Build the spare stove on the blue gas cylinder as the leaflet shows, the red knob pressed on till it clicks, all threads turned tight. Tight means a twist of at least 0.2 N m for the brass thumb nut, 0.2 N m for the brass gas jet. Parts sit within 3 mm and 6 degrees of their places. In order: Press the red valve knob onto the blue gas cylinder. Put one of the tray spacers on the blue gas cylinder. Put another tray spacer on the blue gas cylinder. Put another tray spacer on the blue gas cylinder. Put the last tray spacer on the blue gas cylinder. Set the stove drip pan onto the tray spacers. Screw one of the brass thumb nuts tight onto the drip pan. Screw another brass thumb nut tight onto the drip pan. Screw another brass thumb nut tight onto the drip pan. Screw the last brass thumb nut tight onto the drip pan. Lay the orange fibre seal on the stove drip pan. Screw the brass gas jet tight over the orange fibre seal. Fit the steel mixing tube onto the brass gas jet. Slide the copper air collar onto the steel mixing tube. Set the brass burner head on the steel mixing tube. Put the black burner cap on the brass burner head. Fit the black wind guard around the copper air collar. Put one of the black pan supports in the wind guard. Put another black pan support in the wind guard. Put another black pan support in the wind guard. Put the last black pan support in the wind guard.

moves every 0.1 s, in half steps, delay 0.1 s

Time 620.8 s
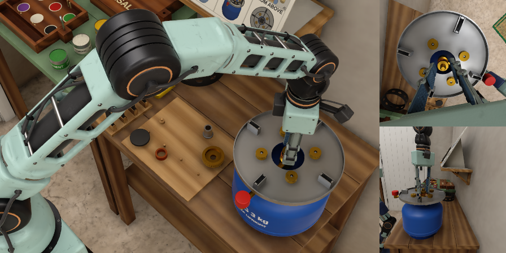C555 R549742400499600500496500400037e481628366

R500500500500382500500e514508465
R500500500500384500500
R500500500501384502500
R500500500501382502500
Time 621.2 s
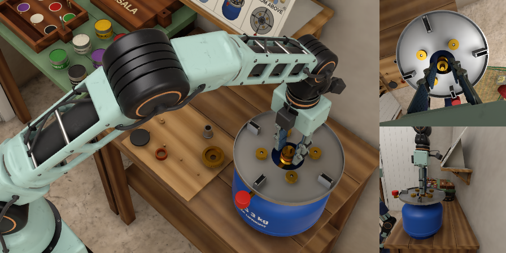C555 R549742400500600500574500433037e483630359

R500500500500382500500
R500500500500382500500
R500502500500382500500e516518464
R502502499500382500500
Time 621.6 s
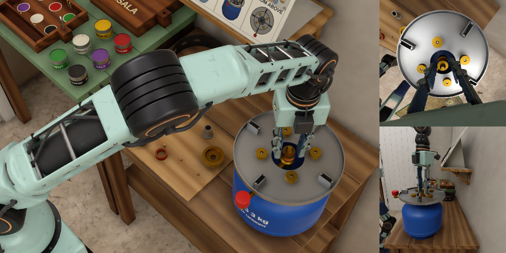C555 R549742400499600500599501517037e486632353

R500500500500382500500
R499498503500382500500
R500500500501382502500
R502502499500390500463e516524468
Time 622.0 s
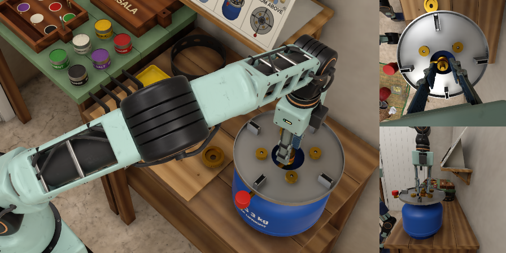C555 R549742400499600500549500587037e490636346

R500502500500432500500
R498500501500476500500
hold
hold
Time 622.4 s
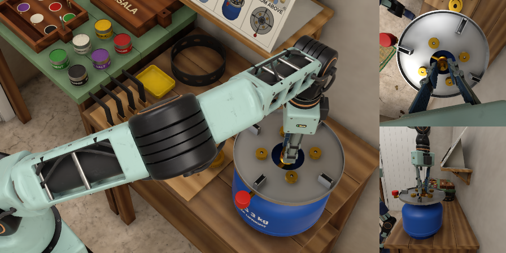C555 R549742400499600500509500600026e492640342

hold
R500500500500550500500
R500500500500600500500
R500500500500616500500
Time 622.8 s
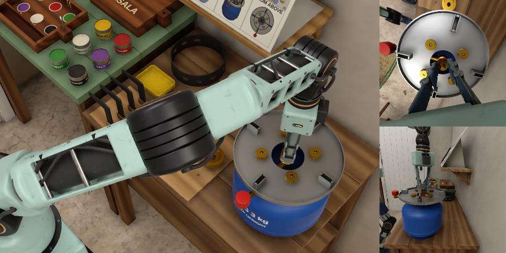C555 R549742400499600500535500594026e491639343

R500500500500614500500
R500500500500620500500
R500500500500616500500
R500500500500616500500e487486527
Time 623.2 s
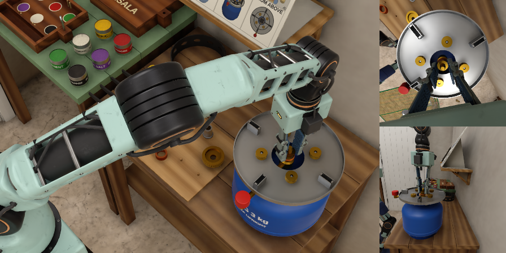C555 R549742400499600501598501522026e487633351

R500500500498618501500
R501500502498618501500
R501500502500618500500
R500500500500618500500
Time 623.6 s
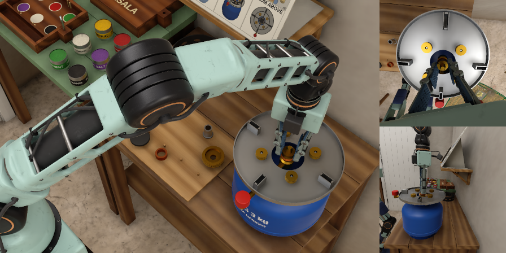C555 R549742400499600500585501447026e485631356

R500500500500616500500e488492526
R502500499500618500500
R502500499500620500500
R502500499498620501500
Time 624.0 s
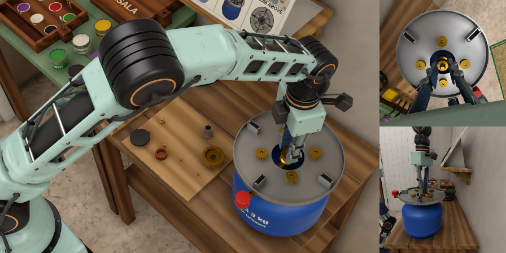C555 R549743400499600501513501401026e482629363

R502500499498620501500
R502500499498618501500
R502500499497618499500e487496528
R502500499497618499500
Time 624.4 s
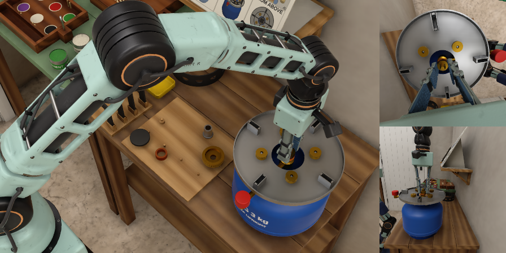C555 R549743400499600501430500428026e479628370

R502500499498618501500
R501500497500616500500
R499500498498618501500
R499500498498620501500
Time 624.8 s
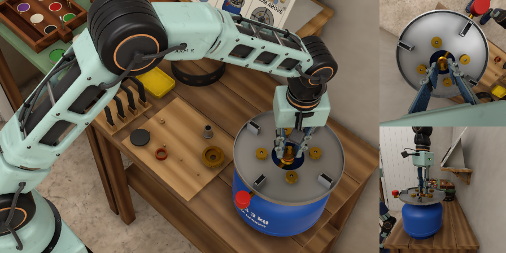C555 R549743400499600501400499509026e477628376

R499500498498608501511
R499498498498568501500
R500498500498524501500
hold
